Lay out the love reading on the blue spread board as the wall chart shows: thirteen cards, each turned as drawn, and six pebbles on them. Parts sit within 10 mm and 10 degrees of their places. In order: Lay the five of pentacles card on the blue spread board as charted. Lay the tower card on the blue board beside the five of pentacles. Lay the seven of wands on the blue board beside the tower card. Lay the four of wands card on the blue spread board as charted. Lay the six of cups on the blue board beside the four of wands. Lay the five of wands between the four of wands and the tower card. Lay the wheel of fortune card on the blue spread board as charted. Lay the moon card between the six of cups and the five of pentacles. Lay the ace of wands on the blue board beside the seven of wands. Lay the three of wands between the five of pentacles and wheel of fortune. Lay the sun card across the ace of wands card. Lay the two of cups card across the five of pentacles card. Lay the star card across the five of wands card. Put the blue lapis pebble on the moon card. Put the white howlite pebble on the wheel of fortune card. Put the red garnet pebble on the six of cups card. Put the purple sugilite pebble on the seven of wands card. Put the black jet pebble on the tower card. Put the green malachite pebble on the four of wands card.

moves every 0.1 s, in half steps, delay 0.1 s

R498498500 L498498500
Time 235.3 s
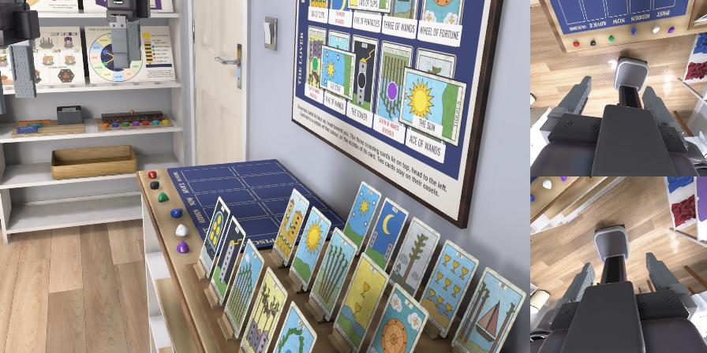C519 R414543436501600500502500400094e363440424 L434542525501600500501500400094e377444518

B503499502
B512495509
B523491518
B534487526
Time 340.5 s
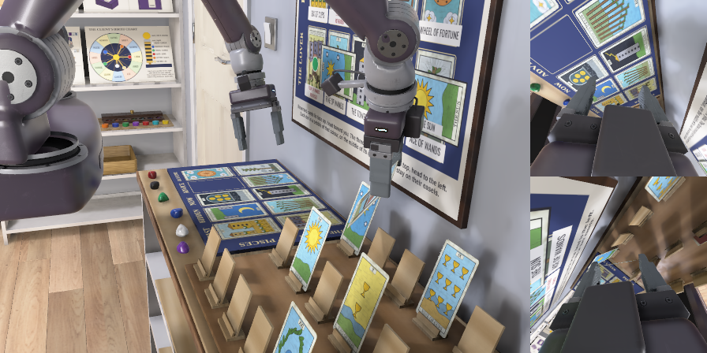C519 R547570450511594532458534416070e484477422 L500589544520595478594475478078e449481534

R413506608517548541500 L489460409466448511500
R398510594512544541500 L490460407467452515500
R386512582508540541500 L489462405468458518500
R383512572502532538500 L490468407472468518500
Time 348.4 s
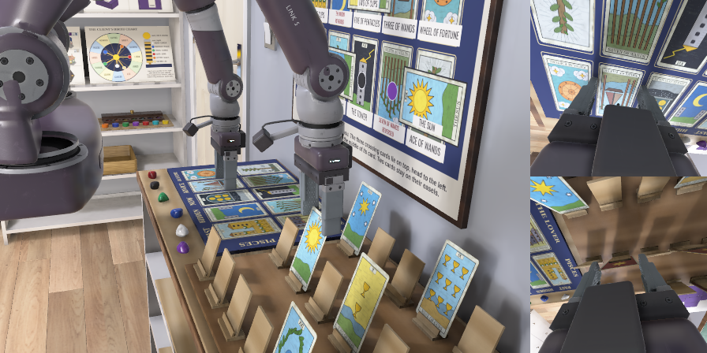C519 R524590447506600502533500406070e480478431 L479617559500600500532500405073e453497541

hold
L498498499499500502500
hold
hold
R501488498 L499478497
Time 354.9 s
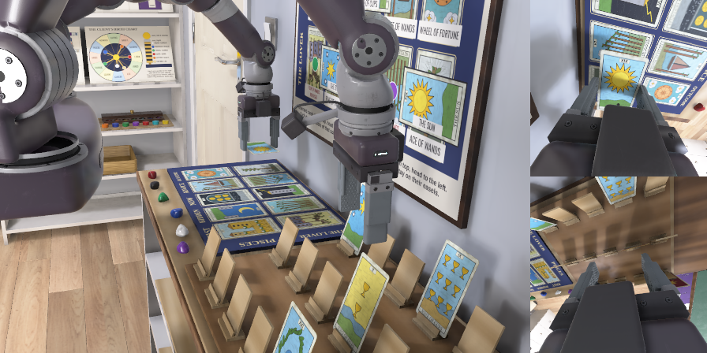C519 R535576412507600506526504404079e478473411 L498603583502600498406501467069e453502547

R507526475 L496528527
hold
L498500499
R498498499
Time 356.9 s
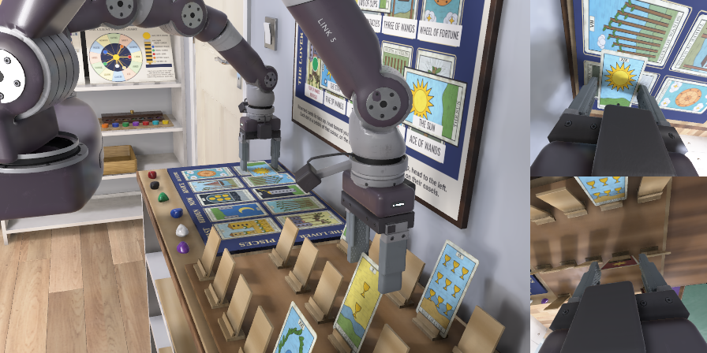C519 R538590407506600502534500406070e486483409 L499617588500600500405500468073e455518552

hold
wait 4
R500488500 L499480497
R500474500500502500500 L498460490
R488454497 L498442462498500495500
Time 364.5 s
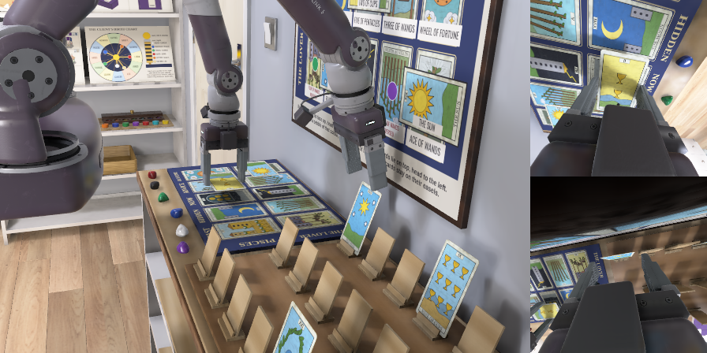C519 R547582476525597509532500405079e483486444 L480610538500600500405500468069e453488526

R504536506 L503534497
R505534502 L501532498
R504520500500500500500 L498522499
R501506498 L496508498
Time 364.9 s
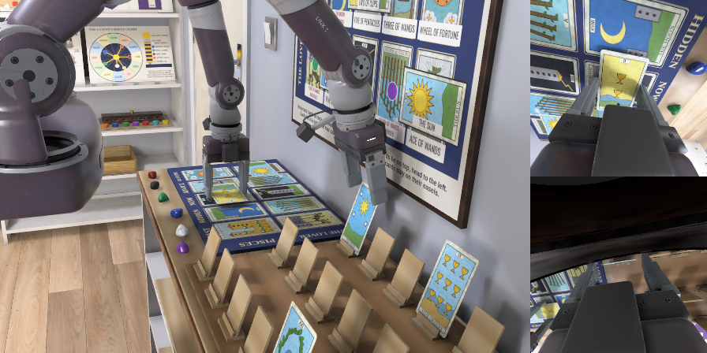C519 R548589477524597508533500406079e486491446 L481617537500600500405500468069e456494527

hold
R496498498
hold
R498498499500500500490 L500498500500500500504
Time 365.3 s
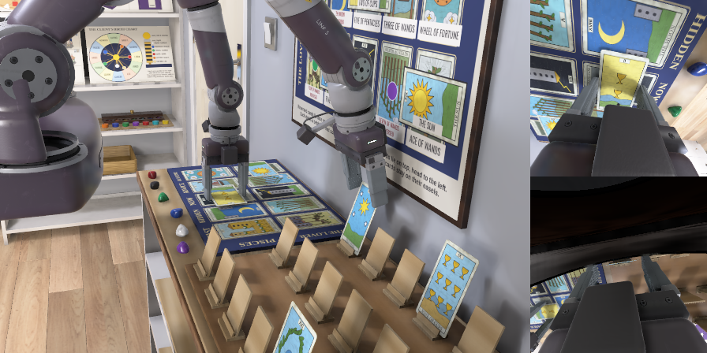C519 R548589477524597509533500406079e486491446 L481617537500600500405500468069e456494527

hold
R498498499
hold
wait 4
R500488500 L497488497502500501500
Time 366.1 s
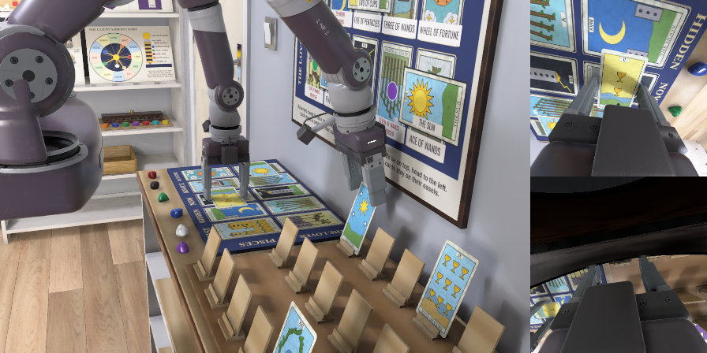C519 R548589477524597509533500406070e486491446 L481617537500600500405500468073e456494527

R500474500 L498476495
R488456497502502501500 L502458490496500498500
R473442492503506503500 L507442479494498495505
R454430499515528511500 L515432463489496491500
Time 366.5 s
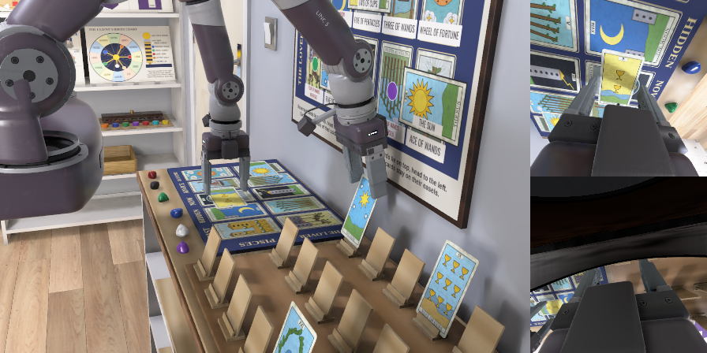C519 R547585477524597509533501405070e484488445 L481612536501600500405500468073e454490526

R442430511528554521500 L525430450482496487500
R445452534532566530500 L528430443476496485500
R454478554530570536500 L532432440473496483500
R450496552526568538500 L533434438469496486500
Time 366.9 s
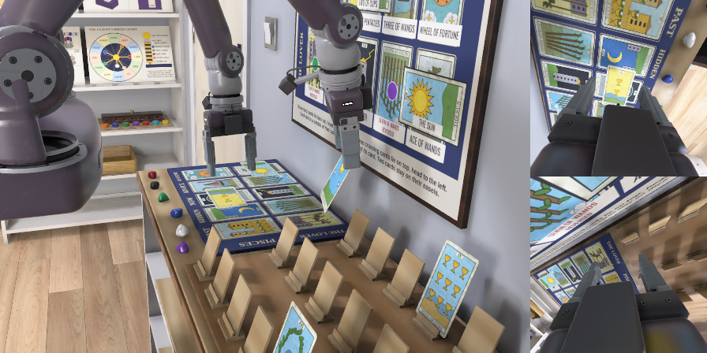C519 R537571480515597519498519402070e478478441 L486597527510599489407505465078e448479521

R440504539525568542500 L534432436466496487500
R432506524521568545500 L532432435467496489500
R424506512516568547500 L530432435468498492500
R417510504512566550500 L526442437473498496500
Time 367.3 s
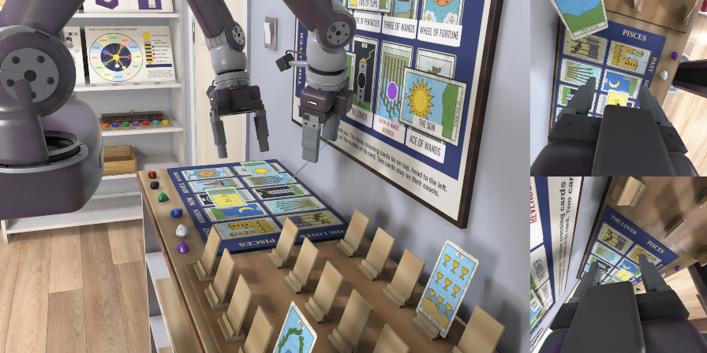C519 R523572489497594534438525425070e476476441 L494581512520592465408505460078e441473517

R414510500508562550500 L523460445480500500500
R423510496503548541500 L518482460488500501500
R439506494501528527500 L509502476
R464504497501512516500 L503506488497500501500
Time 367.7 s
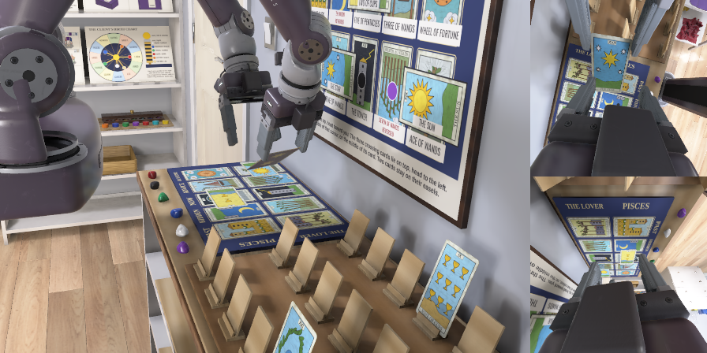C519 R508574489484590541411505455070e474475440 L498574502520587456409501459078e442472515

hold
hold
R498498499500500500500
R496498498
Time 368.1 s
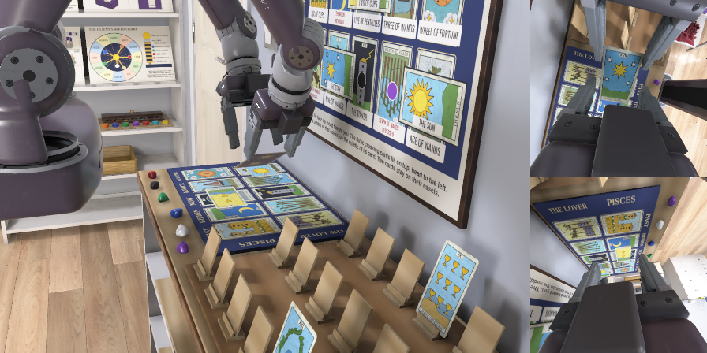C519 R504575489480588543409499460070e474475440 L499575501520587455409500460078e443473515

hold
hold
hold
L503510493500502500500
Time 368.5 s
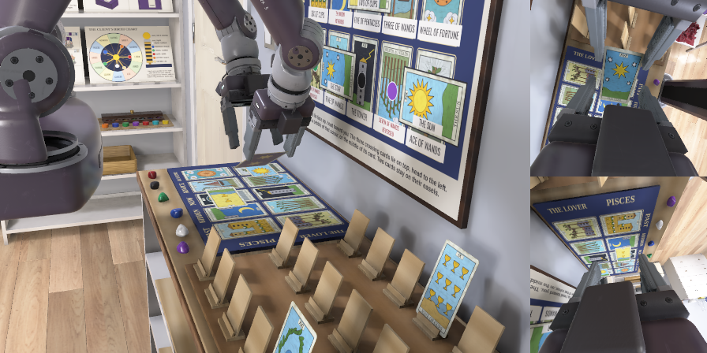C519 R503575489480588543408499460070e473475440 L499575501520587455409500460078e443473515

L506522487499504502500
L507530484
L507528485
L502518490
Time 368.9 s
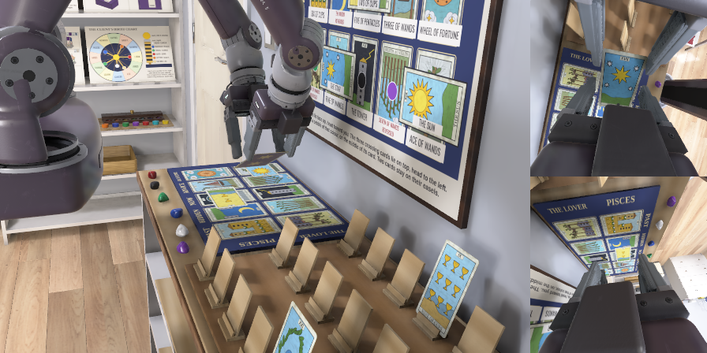C519 R503575489480588543408499460070e473475440 L500581498518587454408498461078e446476515

L498506495
L497500497
hold
hold
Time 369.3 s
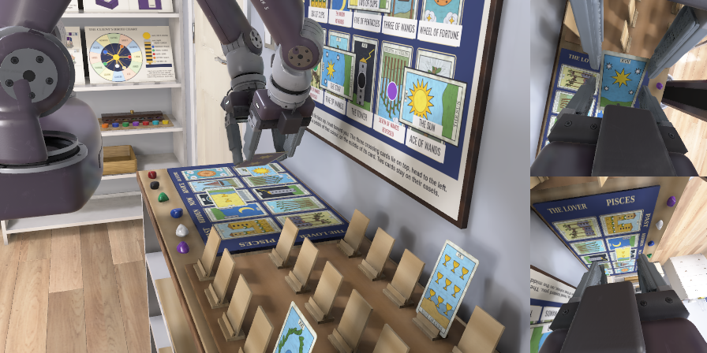C519 R503575489480588543408499460070e473474440 L501582497518587454408499461078e448478514

L498498499500500500490
hold
hold
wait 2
L499498502502500501500
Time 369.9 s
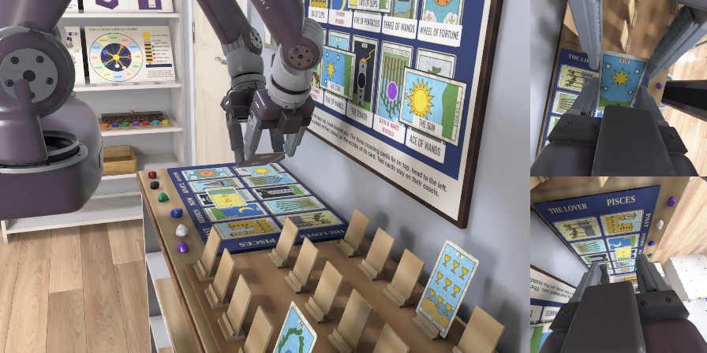C519 R503575489481588543408499460070e473474440 L501582497518587454408499461069e447478514

hold
hold
R498498499500500500517
hold
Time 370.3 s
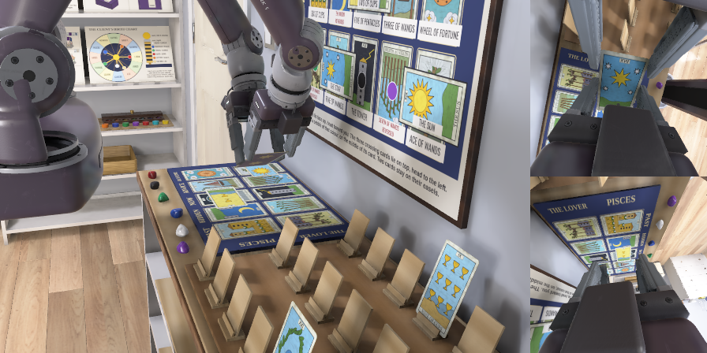C519 R503575489481588543408499460070e473475440 L501582497518587454408498461069e448478514

R498498499
R499494497
R502476486501498498500 L497490503500498500500
R507456466501498494500 L496480509501498498500
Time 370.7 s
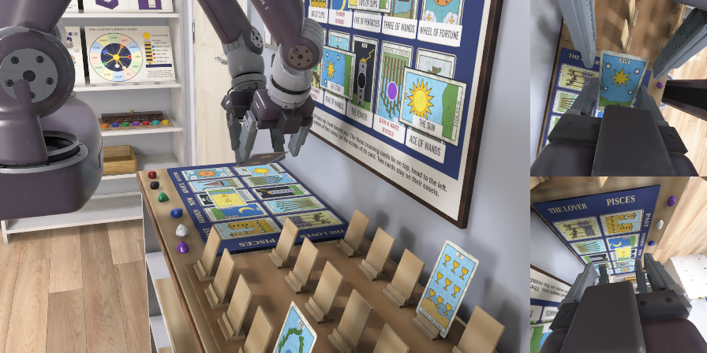C519 R503574489481588543408499460087e473473439 L501582497518587454408498461069e447477514

R506462428498490486500 L497476521503498497500
R504480394496480476507 L503480532506498496500
R504494376491472472500 L518506543513500500500
R502502371486464469500 L530534549521502503500
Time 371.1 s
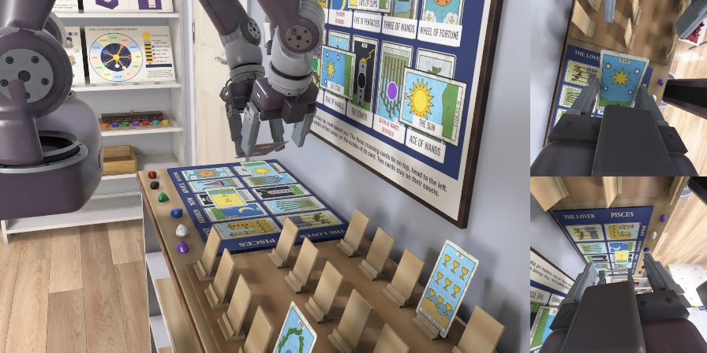C519 R505568471489591540414511451094e466466428 L501578503520588458409502460069e446476516

R503506369481458469500 L538548552527504508500
R502508371478454472500 L536550552529504509500
R500506370473452477500 L535550549531504510500
R497504367472450480500 L534550551532504512500
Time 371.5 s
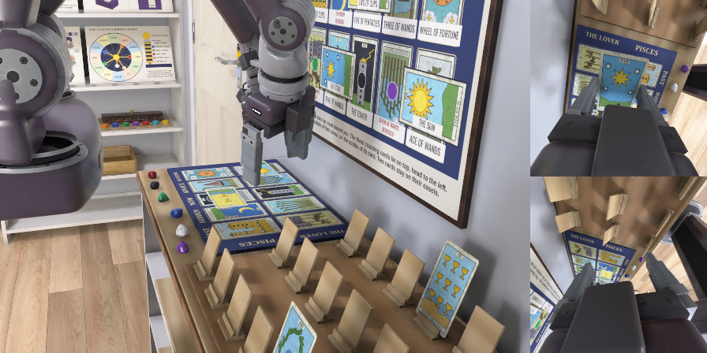C519 R506569447498596528433520428094e462463420 L508587513514595472407503462069e453482517

R496504369473452488500 L533550548530504511500
R498506369473454492500 L532552545527504512500
R498504369475458497500 L527552541522502510500
R496504375479466502500 L522548534516502507500
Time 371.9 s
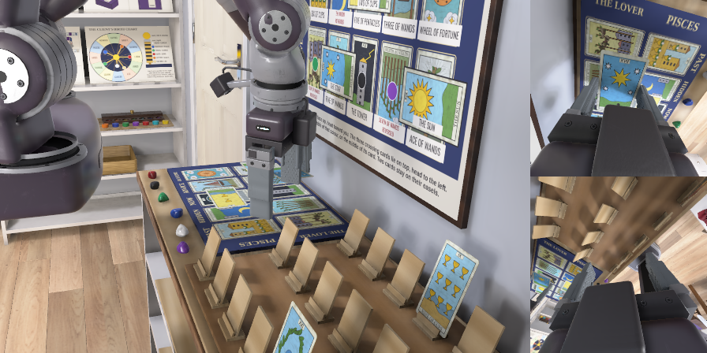C519 R506570418502599511465511407094e459461413 L516599523504600492406501466069e463494517

R495502396486476502500 L512538521511502505500
R495502425490488502500 L505526509
R495500458 L499514502
R498498486496498500500
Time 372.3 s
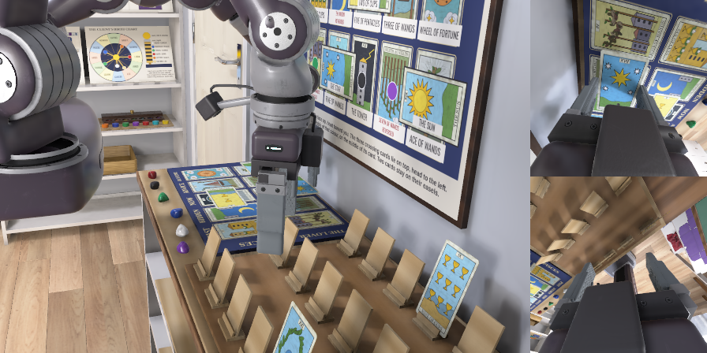C519 R506571396500600502483502402094e460462406 L519607528499600500406499467069e468504517

L497500501501500498500
hold
L500498500
hold
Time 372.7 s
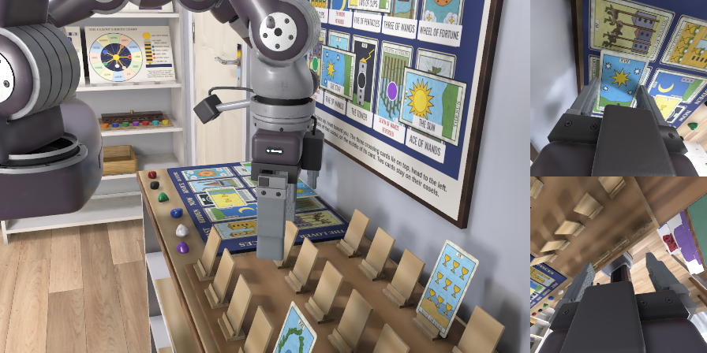C519 R506571394500600500484500401094e460462406 L519608528500600500406500467069e468504517

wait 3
L497498501
R497498503
L497498503
hold
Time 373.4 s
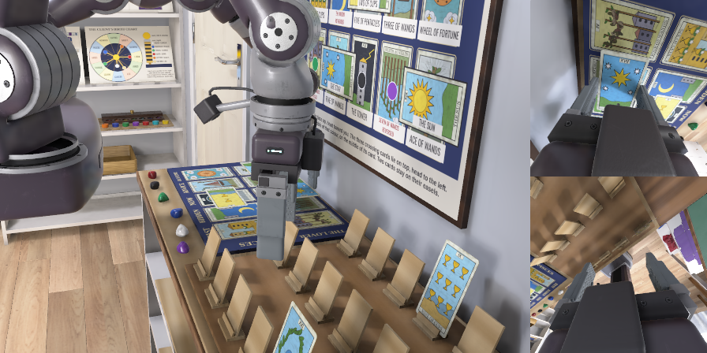C519 R506571394500600500484500401094e460462406 L519608528500600500406500467069e468504517

hold
hold
L498514499
L498530499500502500500
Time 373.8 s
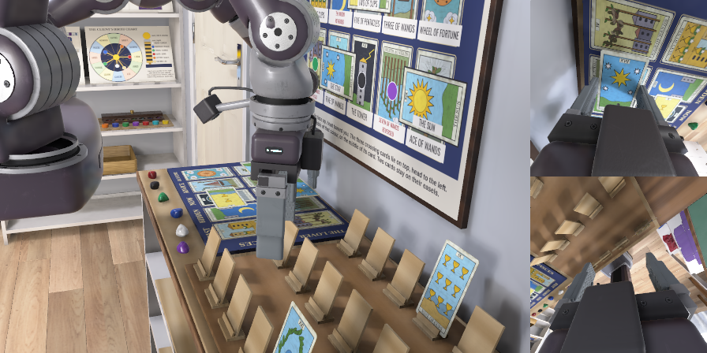C519 R506571395500600500484500401094e460462406 L519608529500600500406500467069e468504517

L499536502
L499536502
L497524501
L498508499500500500504
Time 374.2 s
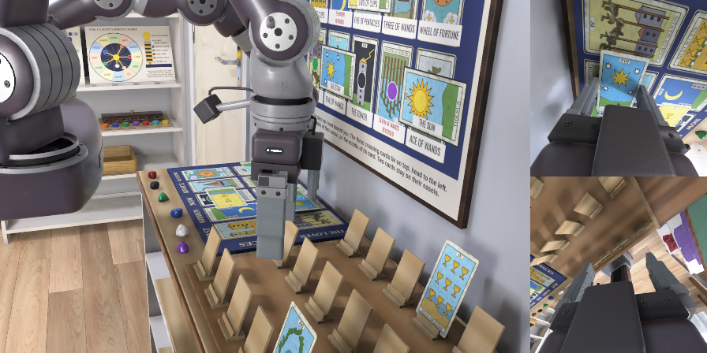C519 R506571395500600500484500401094e460462406 L519616529500600500405500468069e469510518

hold
hold
L497498501
hold
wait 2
